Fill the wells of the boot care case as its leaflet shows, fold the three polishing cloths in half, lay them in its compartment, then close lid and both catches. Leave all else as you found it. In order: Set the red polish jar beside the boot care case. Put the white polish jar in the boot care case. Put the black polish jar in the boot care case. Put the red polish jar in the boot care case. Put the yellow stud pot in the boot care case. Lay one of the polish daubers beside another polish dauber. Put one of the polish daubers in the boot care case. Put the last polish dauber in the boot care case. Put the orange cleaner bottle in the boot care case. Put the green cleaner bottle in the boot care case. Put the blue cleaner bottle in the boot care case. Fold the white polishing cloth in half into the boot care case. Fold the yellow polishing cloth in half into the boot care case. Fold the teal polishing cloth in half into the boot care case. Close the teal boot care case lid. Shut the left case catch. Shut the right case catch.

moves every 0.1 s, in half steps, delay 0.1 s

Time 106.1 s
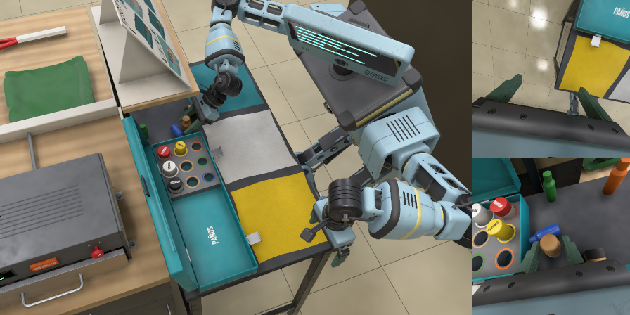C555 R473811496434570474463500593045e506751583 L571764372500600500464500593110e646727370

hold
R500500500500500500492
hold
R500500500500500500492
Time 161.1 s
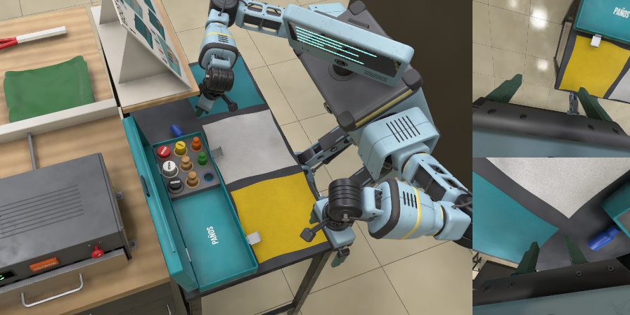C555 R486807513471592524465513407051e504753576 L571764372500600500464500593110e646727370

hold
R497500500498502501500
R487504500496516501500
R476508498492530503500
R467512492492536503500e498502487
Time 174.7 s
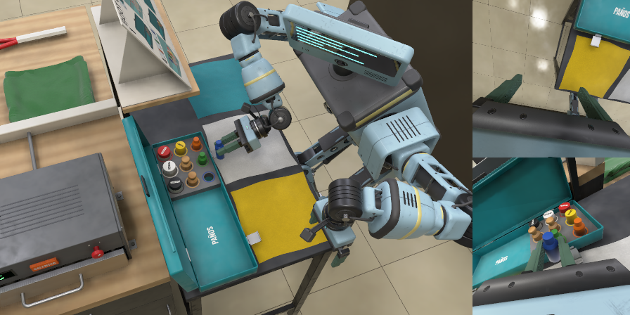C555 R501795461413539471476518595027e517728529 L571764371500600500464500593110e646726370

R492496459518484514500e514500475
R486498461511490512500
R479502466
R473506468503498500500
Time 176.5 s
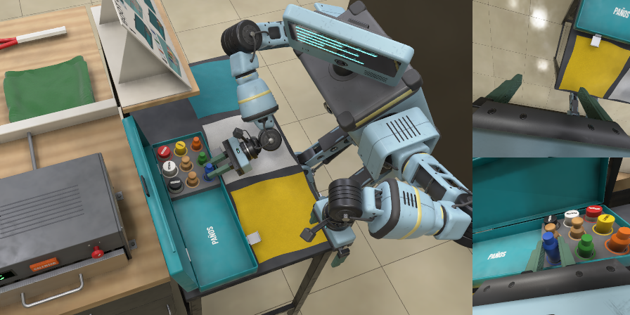C555 R493801445413535465463500593027e518736520 L571764372500600500464500593110e646727370

R500510500
R500510500
R500512500
R500512500
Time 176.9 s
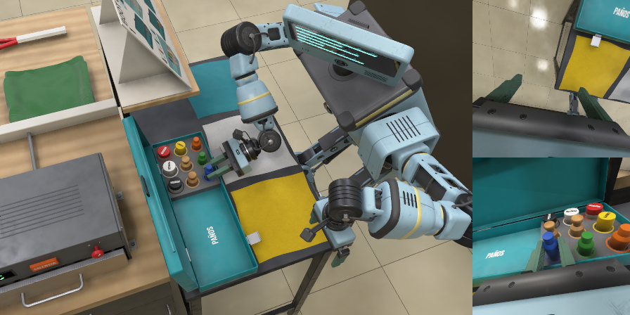C555 R493803445413535465463500593027e518737520 L571764372500600500464500593110e646727370

R500510500
R500508500
R500506500
hold
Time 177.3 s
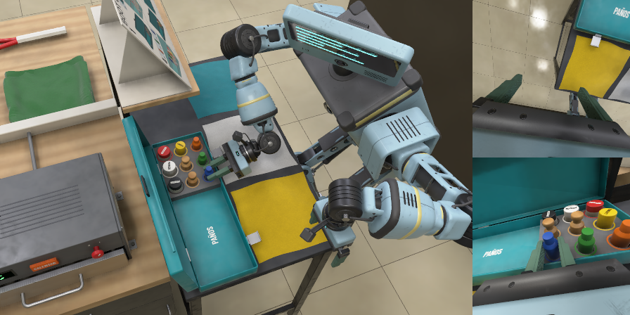C555 R493805445413535465463500593027e518738519 L571764372500600500464500593110e646727370

hold
hold
R500500500500500500511
hold
hold
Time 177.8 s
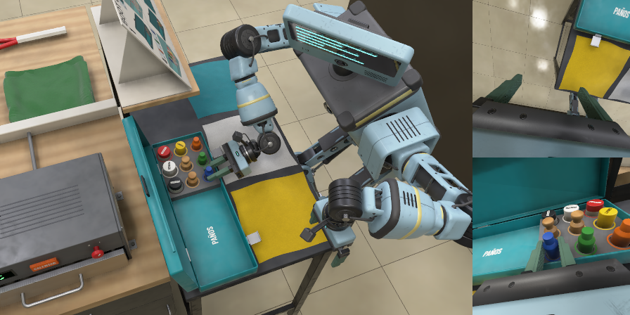C555 R493805445413534465463500593034e518739519 L571764372500600500464500593110e646727370

hold
hold
hold
hold
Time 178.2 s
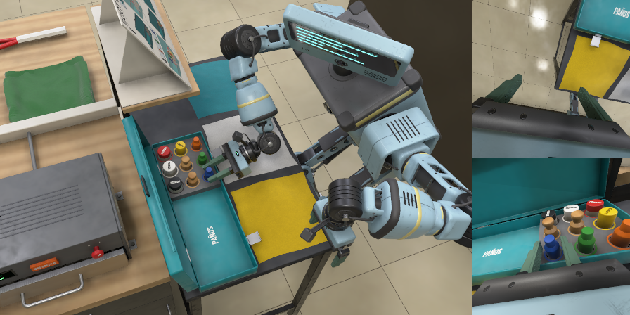C555 R493805445413534465463500593038e518739519 L571764372500600500464500593110e646727370

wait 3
R503498500
R506496501
R515486506
R524478512
R531470514e510472503
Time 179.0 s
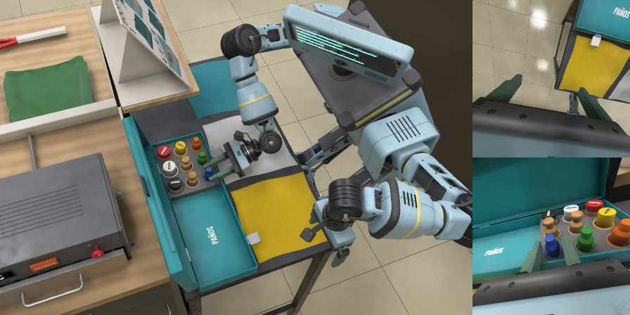C555 R495804445413535465463500593038e518738519 L571764372500600500464500593110e646727370

R535466516e512466503
R539464518
R537468520499502498500
R531474522494504492500
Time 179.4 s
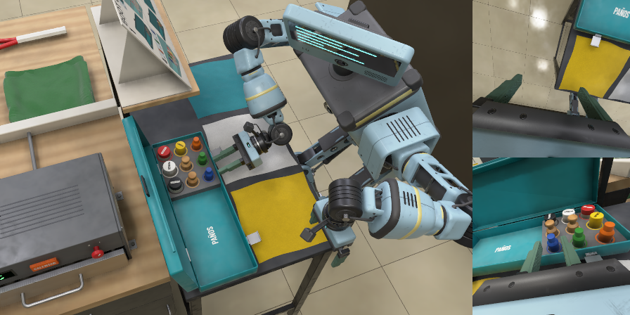C555 R502797449413535465463500593038e520731520 L571764372500600500464500593110e646726370

R521484524492506486500
R513494528489508478500
R508498531488510474503
R507502532486512471500
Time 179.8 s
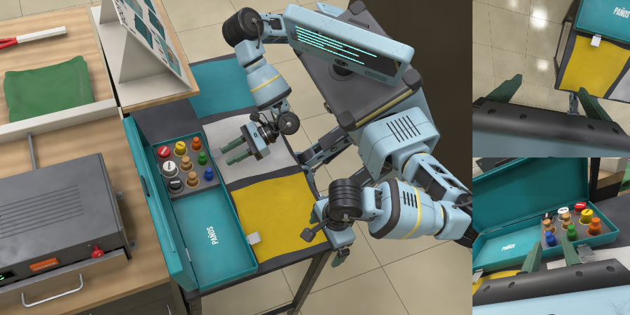C555 R508793455416543467468511594038e517729528 L571764372500600500464500593110e646726370

R506504531486514471500
R505504534487514472500
R505502534487516472500
R507504532487516472500
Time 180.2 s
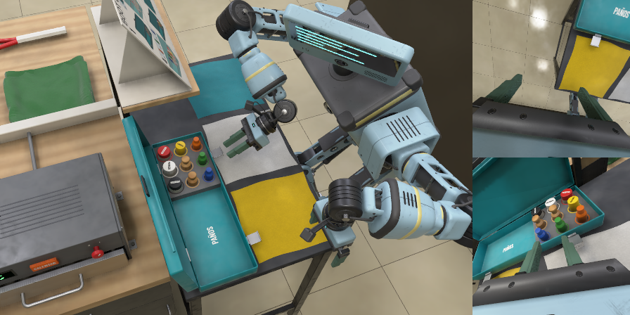C555 R509794461422555469480525595041e513730535 L571764372500600500464500593110e646726370

R506504531490516473503
R507502532490518473500
R507502532490520473500e490504537
R507502532490520473500
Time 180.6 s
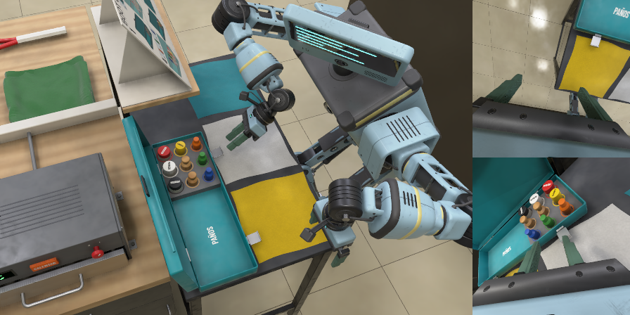C555 R510794468431567473498536593044e509733544 L571764372500600500464500593110e646726370

R507502532491520474500
R507504532492520473500
R507502532492520473504
R507502532494522475500
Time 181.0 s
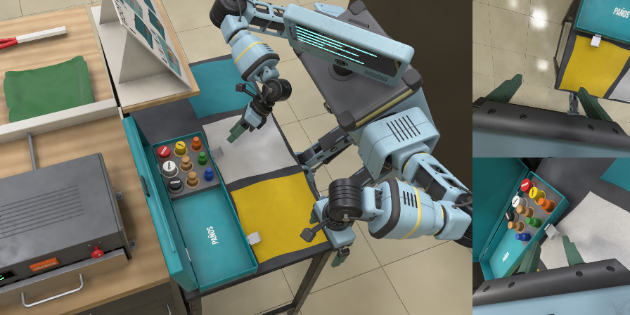C555 R512795475442578477519541589044e507735553 L571764372500600500464500593110e646726370

R508502534494524475500
R508502534496524475500
R507500532496524475500
R507500532496524475500
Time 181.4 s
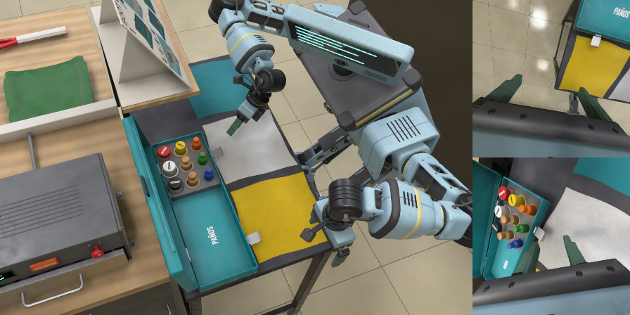C555 R514795482454587482541539582048e506737561 L571764372500600500464500593110e646726370

R508500534498524477503
R508502534498526477500
R510500533500526477500
R510500533500526477500e503500530
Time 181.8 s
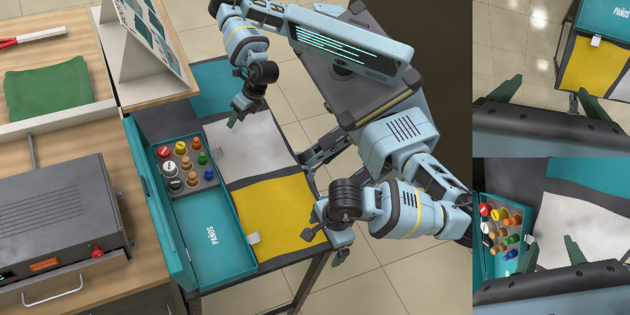C555 R515795489467594487562532572051e505739568 L571764372500600500464500593110e646726370

R507500532502526479500
R508500534503526478500
R510500533503526478504
R507498532504526479500
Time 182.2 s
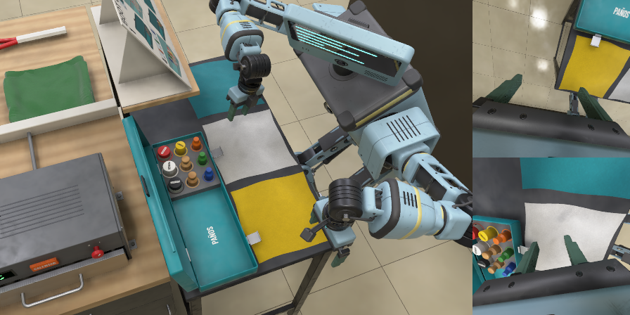C555 R517795497482598493579519558051e506740574 L571764372500600500464500593110e646726370

R507500532506526481500
R507500530505524484500
R508500524505520486500
R504500515504512489500
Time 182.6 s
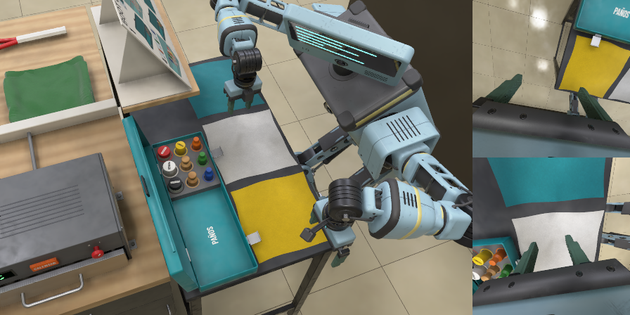C555 R519795503495600498590505542055e506742579 L571764372500600500464500593110e646726370

R502500506
R501500502500502497500
hold
hold
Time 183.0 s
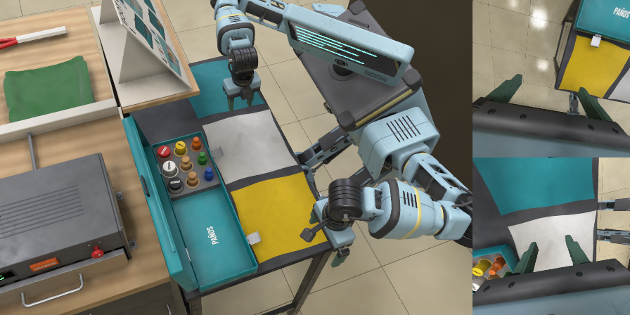C555 R520795505500600500593500537055e507743581 L571764372500600500464500593110e646726370

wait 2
L503502498
L506506495503498500500
L510508493505498504500
L510510490506498505500e516520495
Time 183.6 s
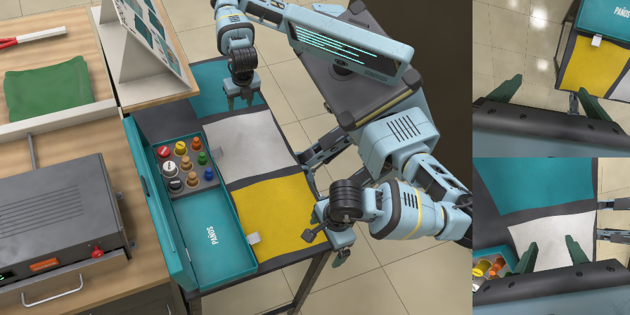C555 R520795505500600500593500537055e507743581 L571764371500600501464499593110e646727370

L512514489506498505500e519520496
L513518490508498504500e520528493
L513522490509500506500e520532493
L511528492510500507500e521540492
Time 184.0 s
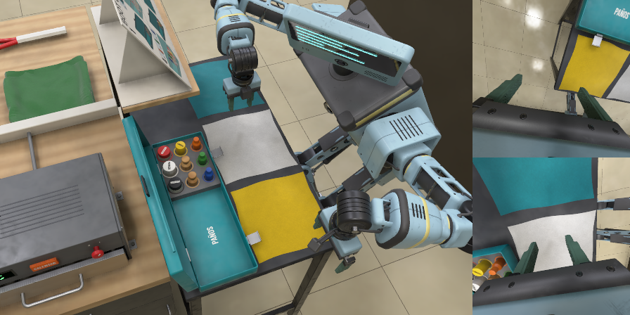C555 R520795505500600500593500537055e507743581 L574767369496600506463493592110e650733368

L510530493512500509500e520548490
L508534497513502508500e517552490
L501538502516504508500e513554490
L496542508517506510500e507560490
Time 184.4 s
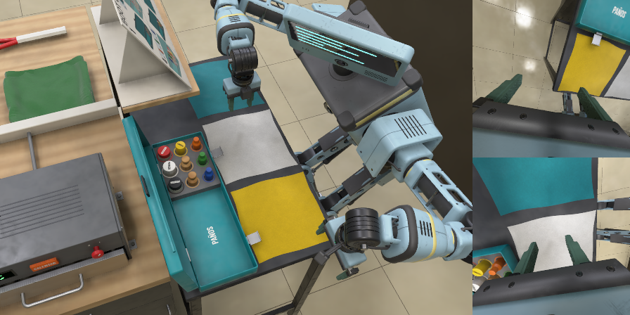C555 R520795505500600500593500537055e507743581 L576773368490598515464483592110e654743366

L490544513517508510500e503560490
L481544522517510510500e492566489
L473542530516512511500e486568491
L466540538517516512500e474568489
